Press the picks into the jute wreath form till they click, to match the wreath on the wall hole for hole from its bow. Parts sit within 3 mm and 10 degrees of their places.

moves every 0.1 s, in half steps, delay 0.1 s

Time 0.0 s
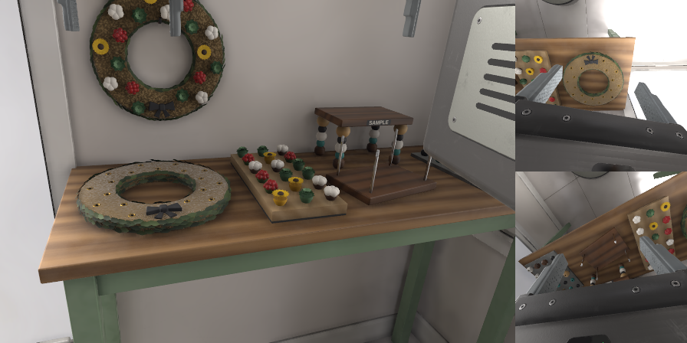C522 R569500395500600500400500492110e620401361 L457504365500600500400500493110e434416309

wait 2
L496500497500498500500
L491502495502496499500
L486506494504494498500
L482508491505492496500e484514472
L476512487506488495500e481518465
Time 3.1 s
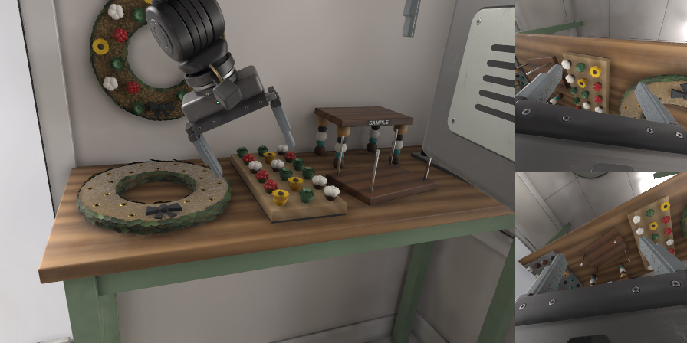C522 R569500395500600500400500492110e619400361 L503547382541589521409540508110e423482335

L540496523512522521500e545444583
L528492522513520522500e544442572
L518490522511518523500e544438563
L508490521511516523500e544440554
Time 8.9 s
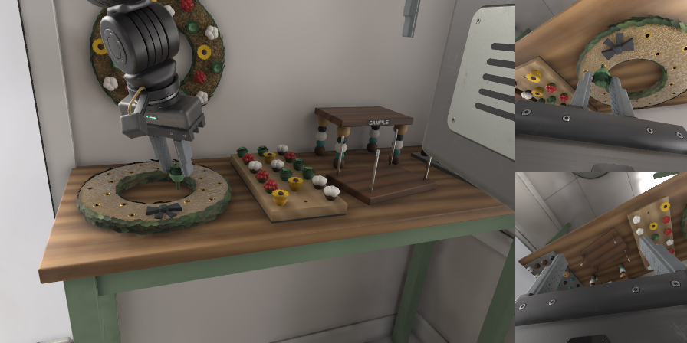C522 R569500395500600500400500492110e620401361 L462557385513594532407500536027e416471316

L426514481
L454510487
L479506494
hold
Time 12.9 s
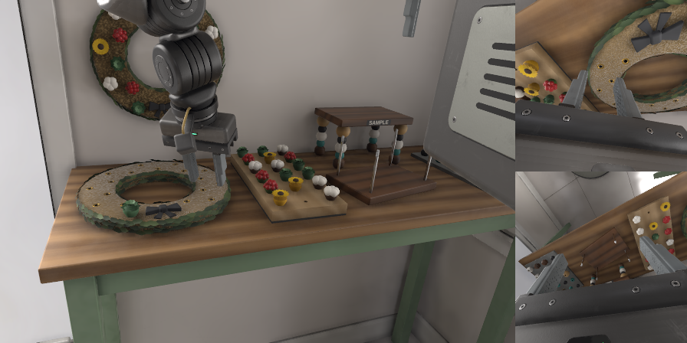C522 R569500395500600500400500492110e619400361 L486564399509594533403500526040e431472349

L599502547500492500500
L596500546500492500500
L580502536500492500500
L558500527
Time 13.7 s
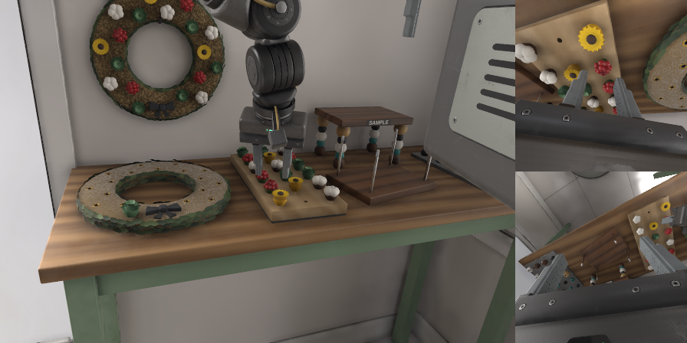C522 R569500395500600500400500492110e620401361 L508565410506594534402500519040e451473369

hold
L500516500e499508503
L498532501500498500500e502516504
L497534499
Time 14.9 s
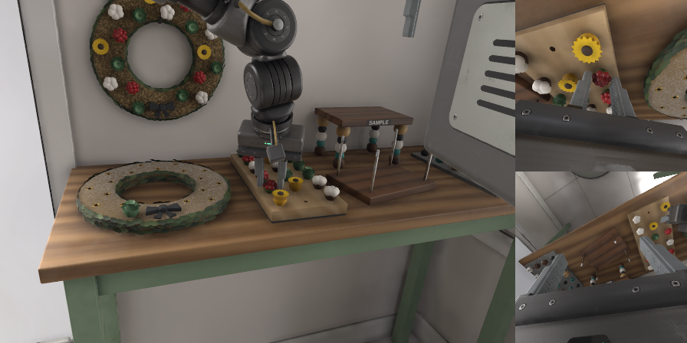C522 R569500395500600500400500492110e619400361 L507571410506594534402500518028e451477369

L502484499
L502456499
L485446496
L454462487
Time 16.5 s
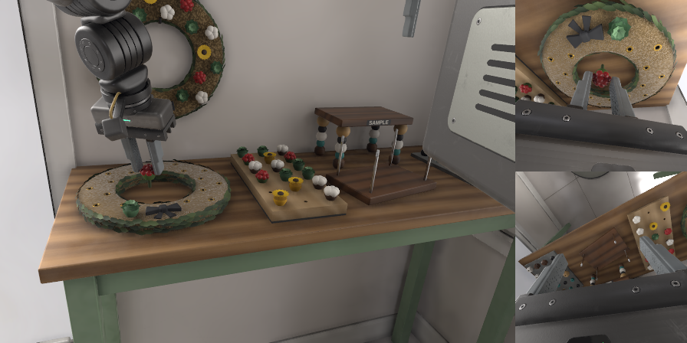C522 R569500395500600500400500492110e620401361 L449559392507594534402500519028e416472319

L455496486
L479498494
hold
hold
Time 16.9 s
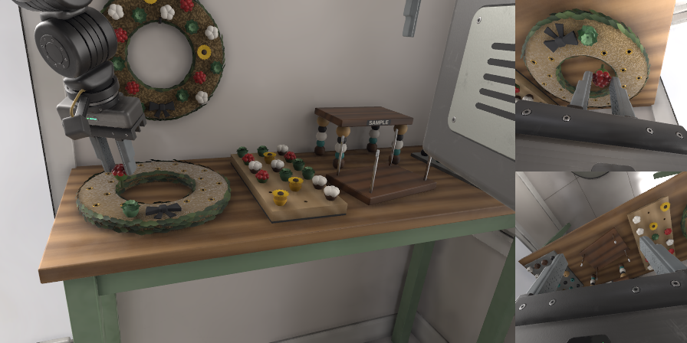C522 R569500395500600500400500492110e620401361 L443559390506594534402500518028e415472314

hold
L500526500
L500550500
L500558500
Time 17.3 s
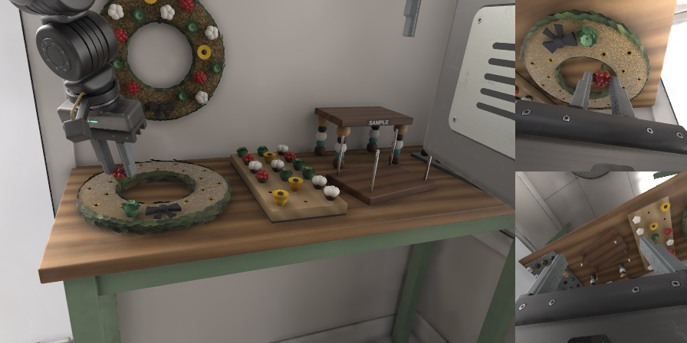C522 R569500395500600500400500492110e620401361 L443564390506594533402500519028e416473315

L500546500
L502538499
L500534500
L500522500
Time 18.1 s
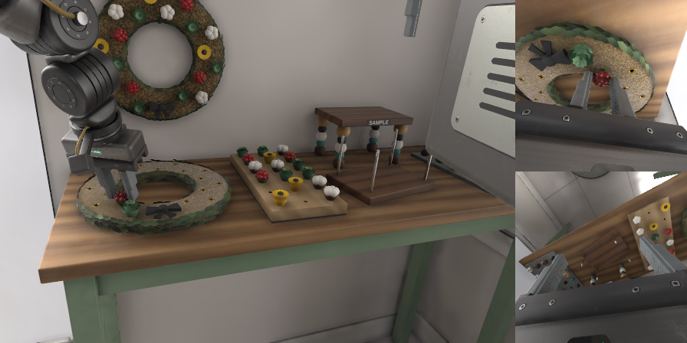C522 R569500395500600500400500492110e620401361 L443571390506594533402500519028e416476317

hold
hold
hold
hold
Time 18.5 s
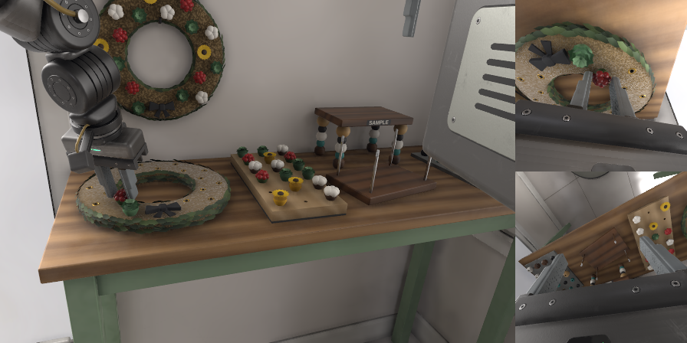C522 R569500395500600500400500492110e620400361 L443570390506594533402500518028e416476317

hold
L501498502
L503500501502500499510
L503502501502500499508
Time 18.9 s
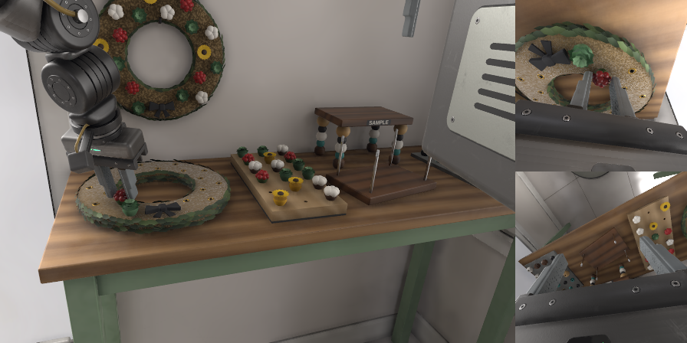C522 R569500395500600500400500492110e620400361 L443571391506594534402500519034e416476317

L502500499
hold
L499496498
L500476500
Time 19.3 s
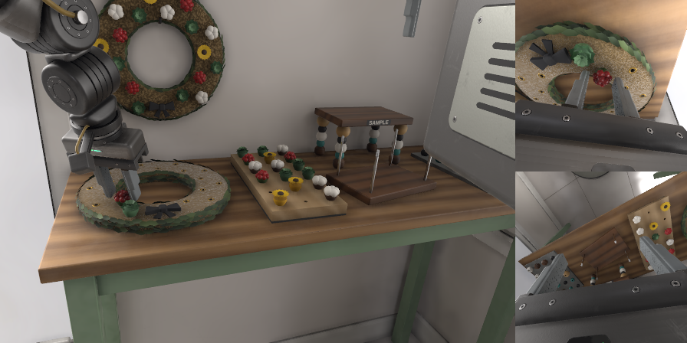C522 R569500395500600500400500492110e620401361 L443571390506594534402500519036e416476317

L504454500500500500505
Re500500500 L531454505500502500500e502480508
L563468509500504500500e509482531
L594484514500506500500e517486556
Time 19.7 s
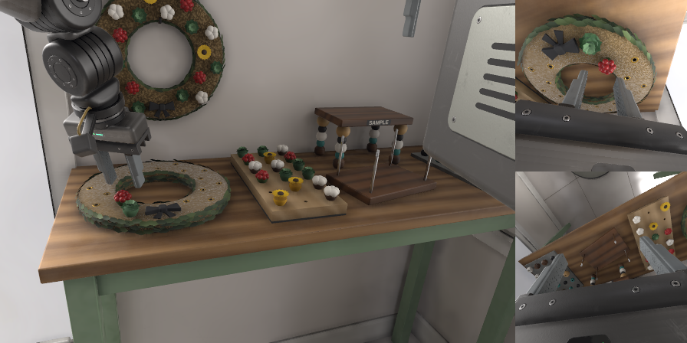C522 R569500395500600500400500492110e620401361 L448563391507594534402500520041e416473318

L611494517500506500500e524492573
L618500518500506500500e532494589
L622502518500506500500
L620502517500506500500
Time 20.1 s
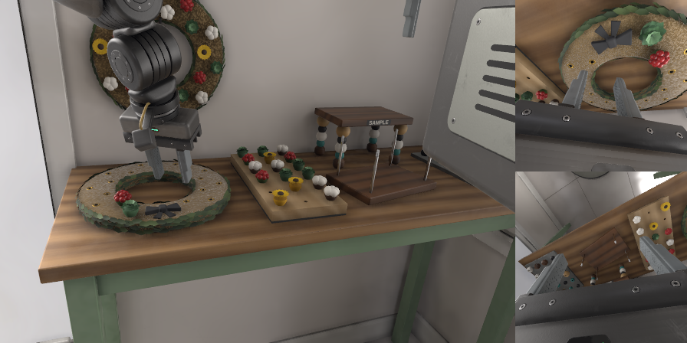C522 R569500395500600500400500492110e620401361 L473563395508594534403500524041e422472334

L622502518499508498500
L621504519499508498500e567496605
L622504518499506498500
L621504519500506500500
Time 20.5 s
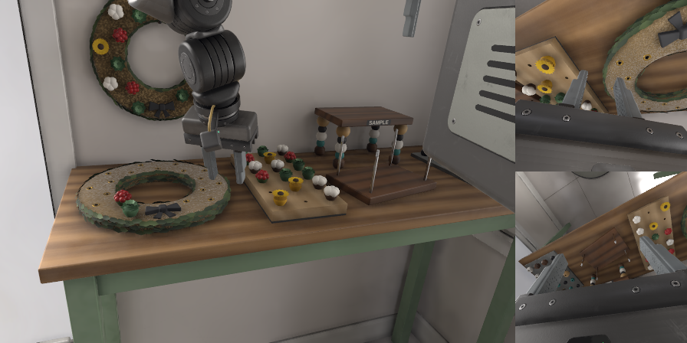C522 R569500395500600500400500492110e620401361 L493563398510594533404500528041e434471353

L620504517500506500500
L620504517500508500500
L620504517500508500500e606498584
L621504519500506500500
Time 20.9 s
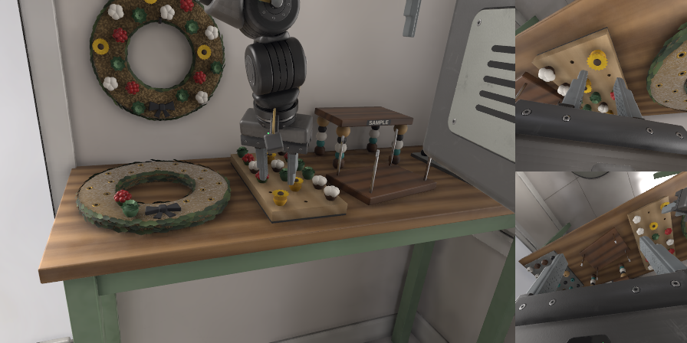C522 R569500395500600500400500492110e620401361 L519564402511594532406500533041e453472371

L616502519500506500500
L597502512
L569500509500504500500
L535500503
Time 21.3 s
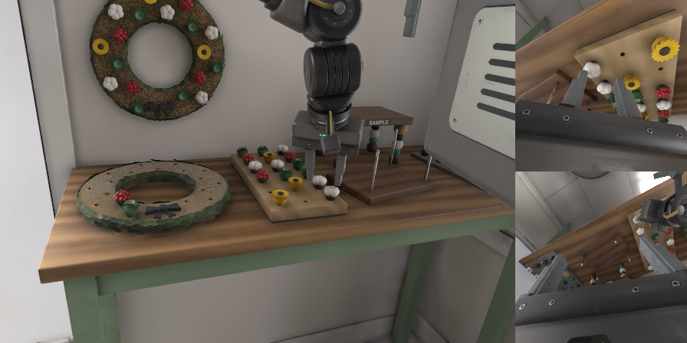C522 R570500395500600500400500492110e620401361 L535565404512594532406500535041e471473381

hold
hold
hold
hold
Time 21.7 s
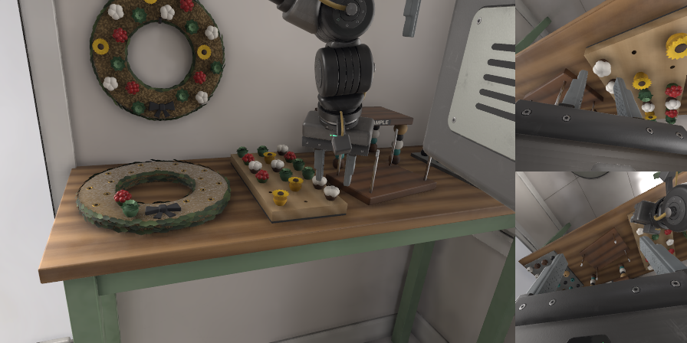C522 R569500395500600500400500492110e620401361 L536565404512594532406500535041e472473381

L501518502
L501534502
L498538501
L498524501e498516501
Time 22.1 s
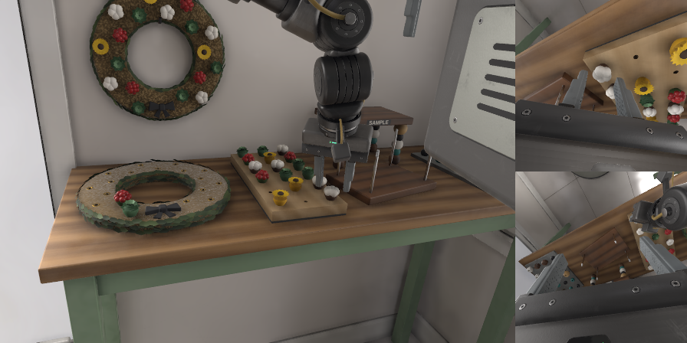C522 R569500395500600500400500492110e620401361 L536570405512594532407500535041e473477381

Le501500502
hold
hold
L500500500500500500478
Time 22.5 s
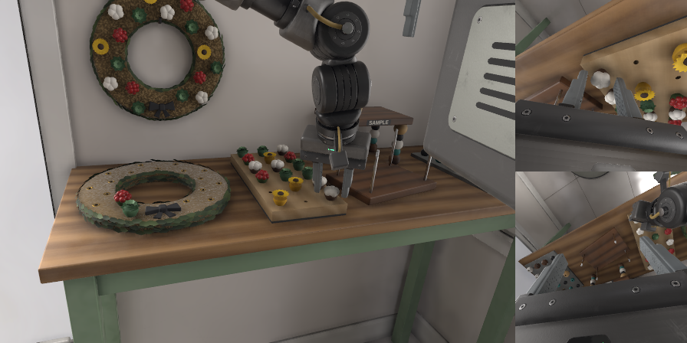C522 R569500395500600500400500492110e620400361 L536571405512594532407500535041e473477382

hold
hold
hold
hold
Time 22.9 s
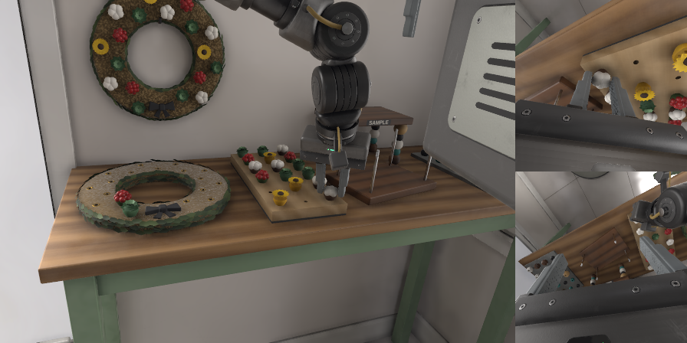C522 R569500395500600500400500492110e620400361 L536571405512594532407500535027e473477382

hold
L502494499
L502470499
L496444500
L471440496500502500500
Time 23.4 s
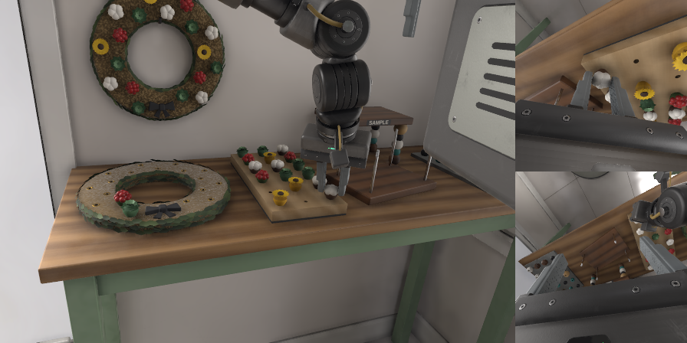C522 R569500395500600500400500492110e620400361 L536566405512594532407500536027e472473381

L440452491500504500500
L408468485500506500500
L389478483500508500500e386480431
L382484482500510500500
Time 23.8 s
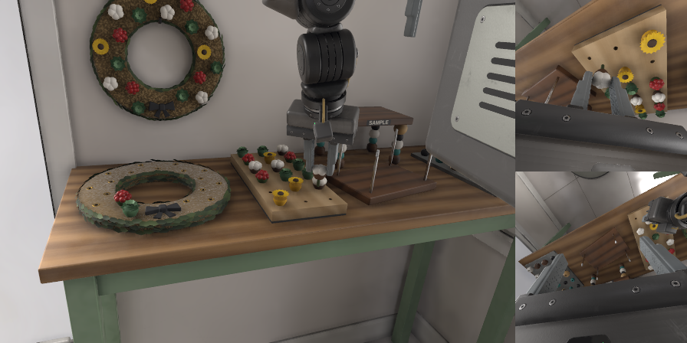C522 R569500395500600500400500492110e620400361 L521559402513594532408500539027e456468373

L380486483500510500500
L381490480500508500500
L381494480500508500500
L381496480500508500500e416504396
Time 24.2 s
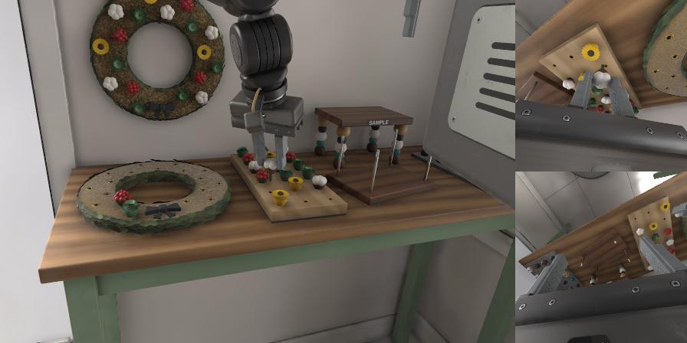C522 R569500395500600500400500492110e620400361 L501557399516594531410500544027e435468354

L380496483500508500500e427500396
L380498483500508500500e436504396
L380500483501508502500e447506401
L381500480501508502500
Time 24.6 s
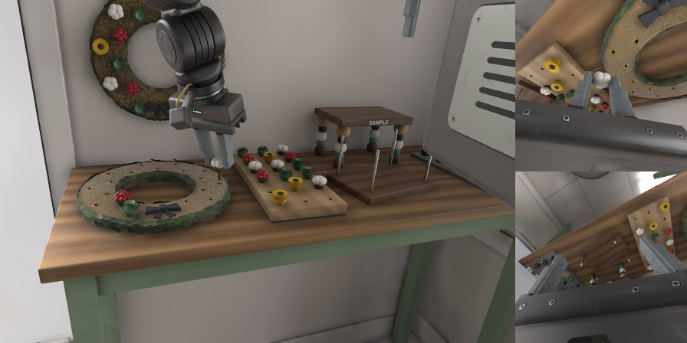C522 R569500395500600500400500492110e620400361 L478556396518594530413501549027e422469334

L382502482500508500500
L382502482498508501500
L380504483498508501500
L382506482501508502500
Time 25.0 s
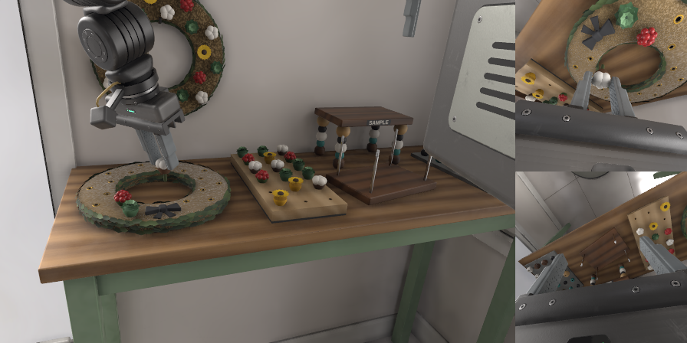C522 R569500395500600500400500492110e620400361 L452557392519594529416501554027e416471319

L384508481501508502500
L405510484501508502500
L433510491
L466508494
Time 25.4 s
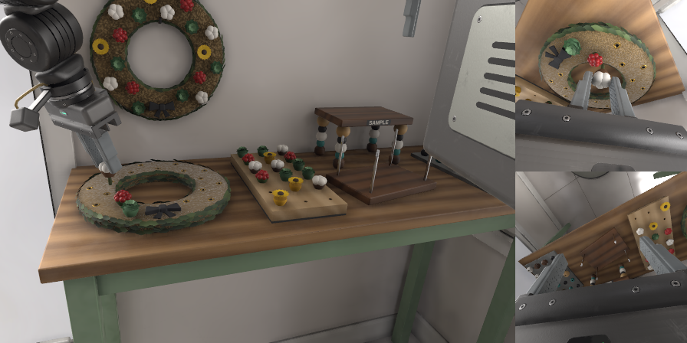C522 R569500395500600500400500492110e620400361 L435558389520594528419500558027e415473311

L488504499
hold
hold
hold
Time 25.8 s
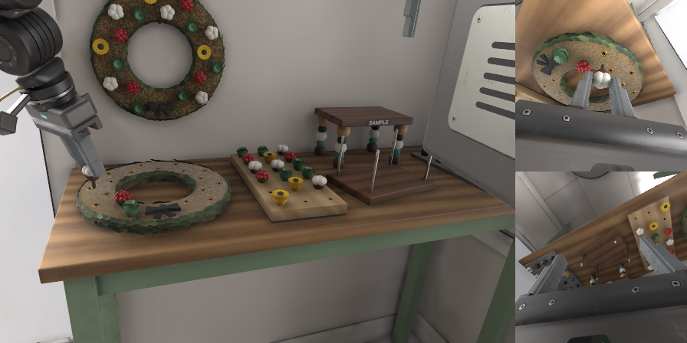C522 R569500395500600500400500492110e620400361 L432559389520594528419500558027e415473311

L500526500
L500550500e501504515
L500558500
L500544500
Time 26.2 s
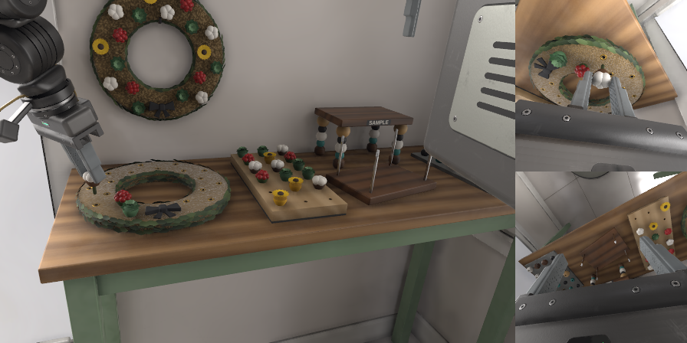C522 R569500395500600500400500492110e620400361 L432566389520594528419500558027e415474313

L501538497
L502532499500500500500
L502522499
L500512500
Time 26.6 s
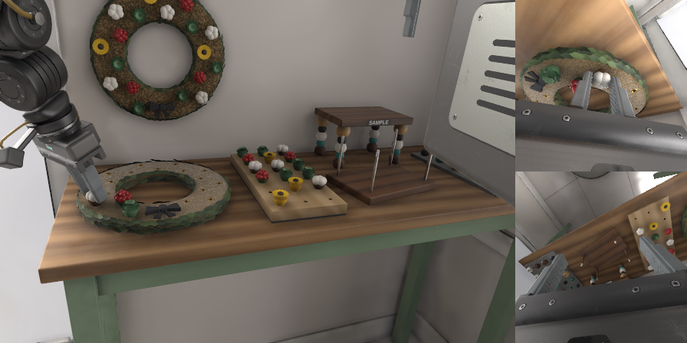C522 R569500395500600500400500492110e620400361 L432571389520594528419500558027e416475315

L500502500
L500494500
L500492500
hold
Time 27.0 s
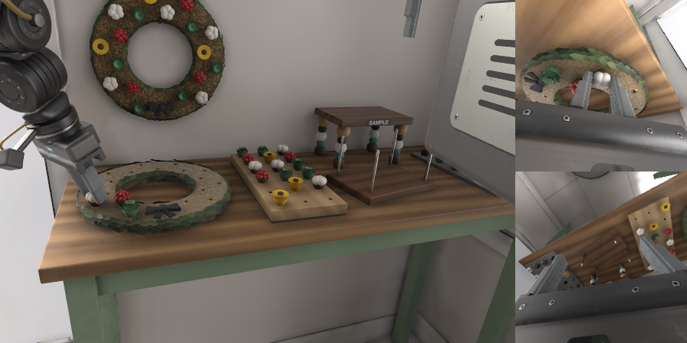C522 R569500395500600500400500492110e620400361 L432571389520594528419500558027e415475315

hold
hold
L502494499
hold
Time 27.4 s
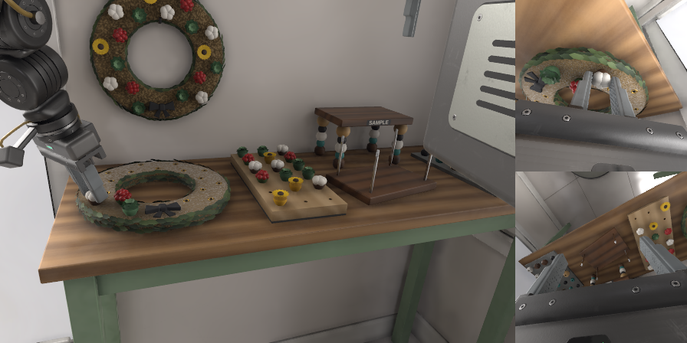C522 R569500395500600500400500492110e620400361 L432571389520594528419500558027e415475315

L500498500
L502500499
L502502499500500500510
L502500499500500500509
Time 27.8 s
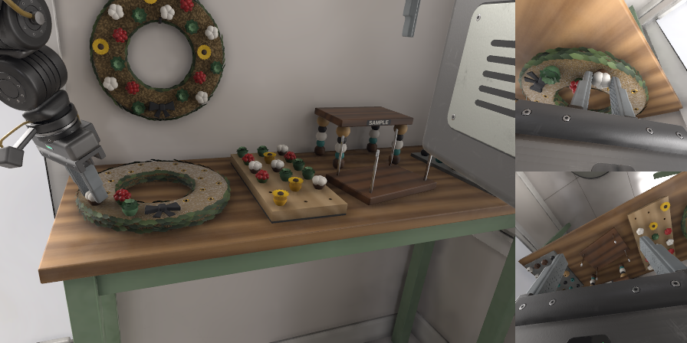C522 R569500395500600500400500492110e620400361 L432571389520594528419500558027e416475315

hold
hold
L500486500
L500464500
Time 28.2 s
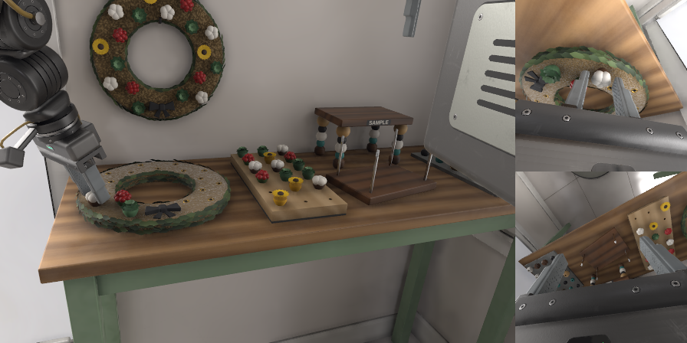C522 R569500395500600500400500492110e620400361 L432571389520594528419500558036e415475315

L514452506500498500504
L541460516500496500500
L570476530500492500500
L594488541500490500500
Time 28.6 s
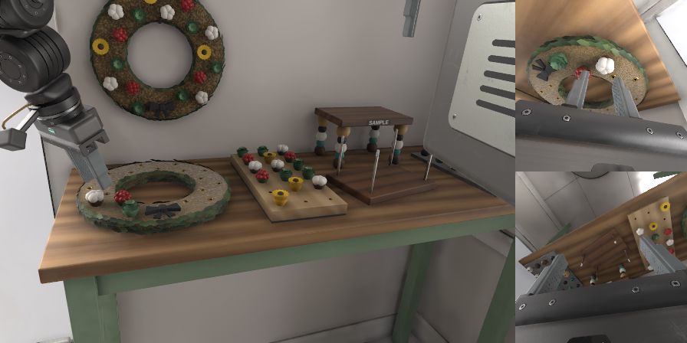C522 R569500395500600500400500492110e620400361 L436563391519594528418500557040e416473316

Re500502500 L605496546500488500500e521490570
L611500548500488500500
L610500546500488500500
L610502546499488498500
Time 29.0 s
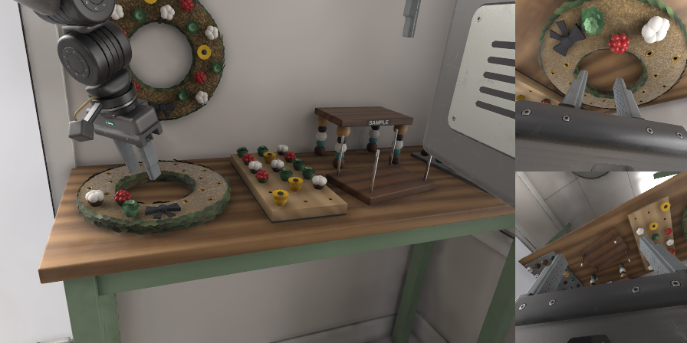C522 R569500395500600500400500492110e620400361 L459562401517594530413500549040e420472330

L610502546499486498500
L609504549500486500500e556498595
L609504549500488500500e564498598
L608504547502488499500e568498594
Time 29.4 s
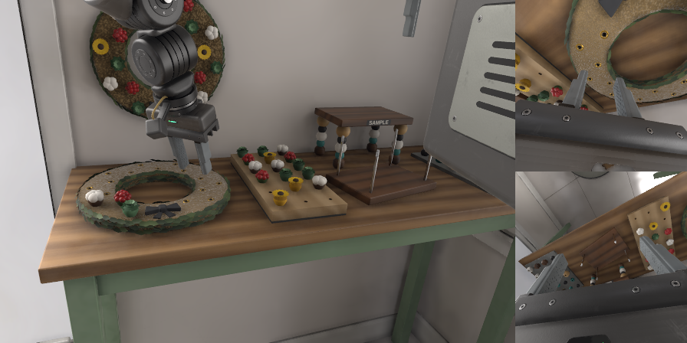C522 R569500395500600500400500492110e620400361 L479563410514594531409500541040e431472348

L609504545502488499500
L610504546500488500500
L608506547500488500500
L608506547500488500500e594508579
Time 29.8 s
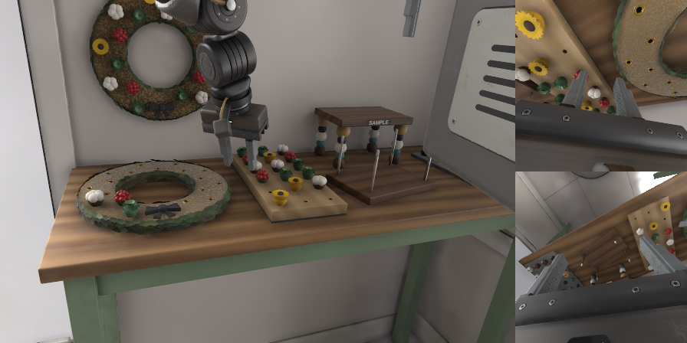C522 R569500395500600500400500492110e620401361 L498564418512594532406500535040e446473365

L596502542500488500500e588504566
L578502531500490500500e574500551
L547500519
L521500507
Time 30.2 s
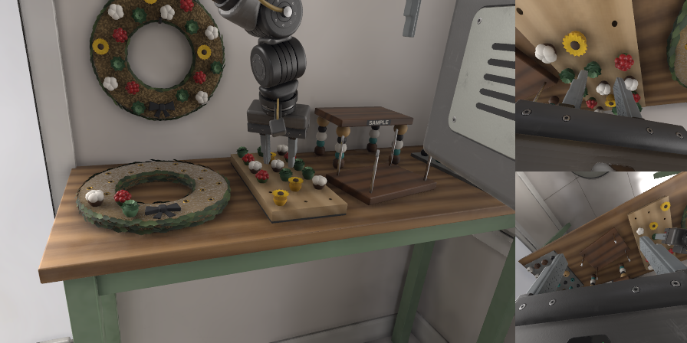C522 R569500395500600500400500492110e620400361 L515565425510594533404500528040e460474376

hold
hold
hold
L498516501
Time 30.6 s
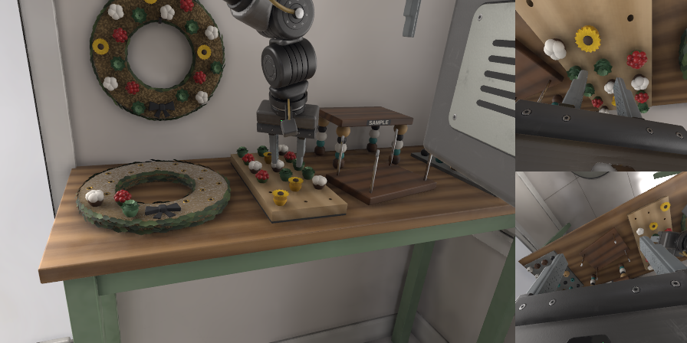C522 R569500395500600500400500492110e620400361 L516565426510594533404500528040e461474376

L498532501
L497536499
L499524498
L500510500
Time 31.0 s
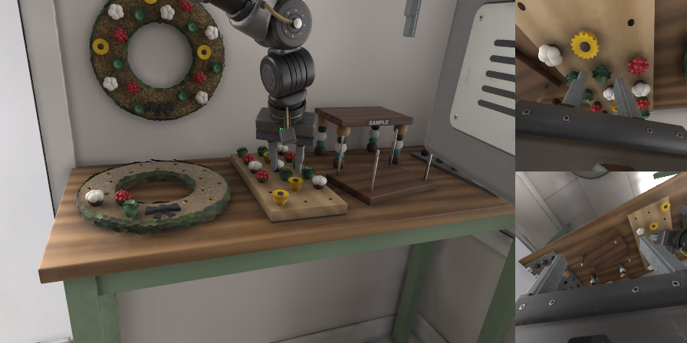C522 R569500395500600500400500492110e620400361 L516570426510594533404500528040e461478376

hold
hold
L500500500500500500478
hold
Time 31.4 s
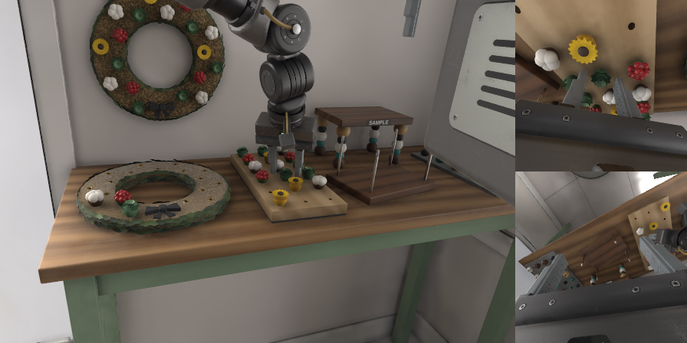C522 R569500395500600500400500492110e620400361 L516571426510594533404500528040e461478376

hold
hold
hold
hold
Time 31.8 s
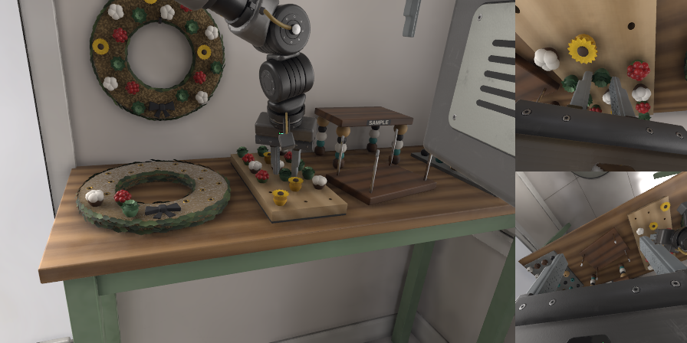C522 R569500395500600500400500492110e620400361 L516571426510594533404500528028e461478376

L500496500
L500472500
L497444499
L479432493
L455440484e458456474
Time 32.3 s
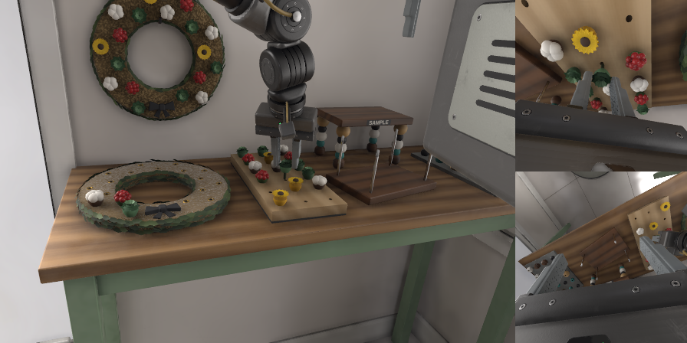C522 R569500395500600500400500492110e620400361 L515563426510594533404500528028e459473375

L423456475e436462456
L404468472
L392480466
L390488467
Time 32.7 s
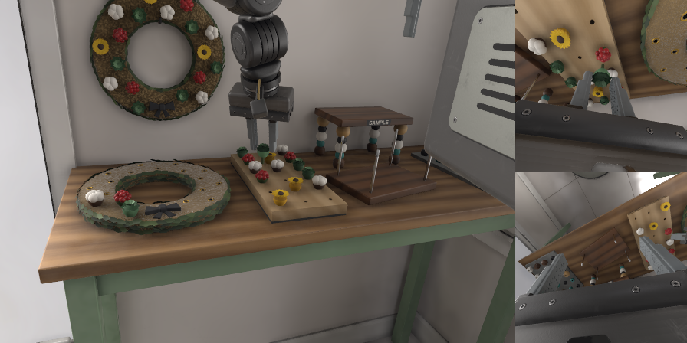C522 R569500395500600500400500492110e620401361 L498556420510594533404500528028e445468364

L390494467
L390496467e429496419
L392500466
L391502464
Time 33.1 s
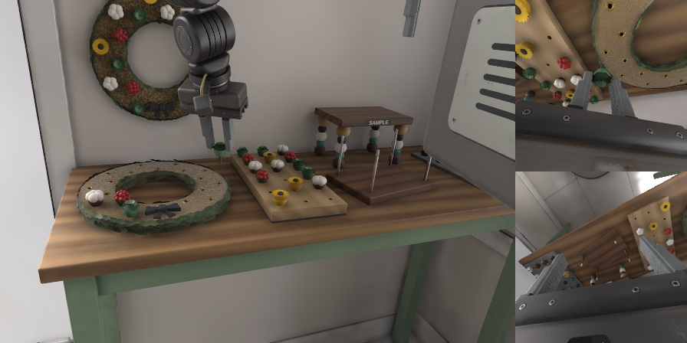C522 R569500395500600500400500492110e620401361 L475555413510594533404500528028e431468349

L390504467
L390506467
L390508467
L392508466e467504429
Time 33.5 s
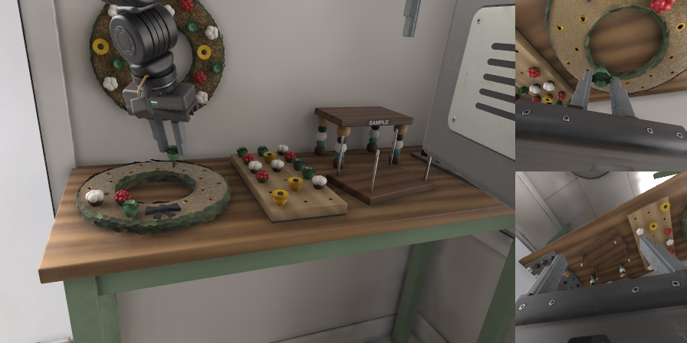C522 R569500395500600500400500492110e620401361 L453556407510594533404501528028e422470333

L390510467501498502500e471506432
L396510469e477508440
L413512473e484508454
L439510481
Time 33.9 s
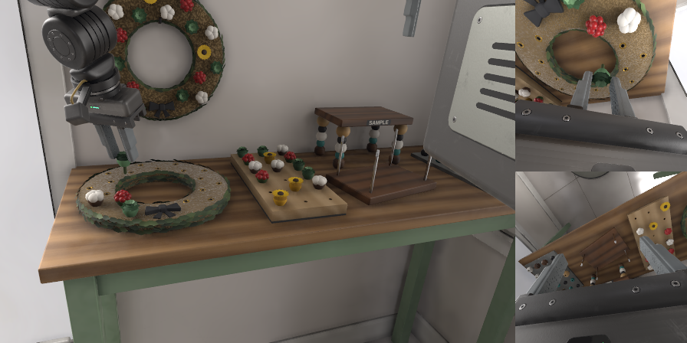C522 R569500395500600500400500492110e620401361 L436558401510594533404500527028e417471322

L469506491
hold
hold
hold
